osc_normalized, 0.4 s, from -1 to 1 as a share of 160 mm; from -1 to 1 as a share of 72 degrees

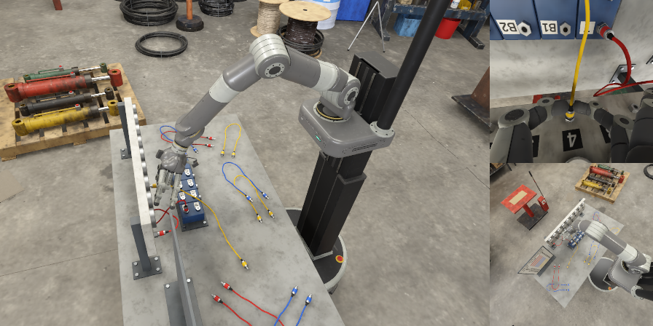R 752 -41 998, 51 12 -85, 6 98 17, 5, tips 0 -16 159, 30 124 157, 0 12 161, -30 124 157. Base. Camera 835 868 1989, -32 -65 -69, -93 37 8

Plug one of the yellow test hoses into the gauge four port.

[0.000, 0.000, 0.000, 0.000, 0.000, 0.000, 1.00, 0.000, 0.116, -0.069, 0.000, -0.047, 0.039, 0.000, -0.138, -0.112, 0.000, -0.046, 0.040, 0.000, 0.000, 0.000]
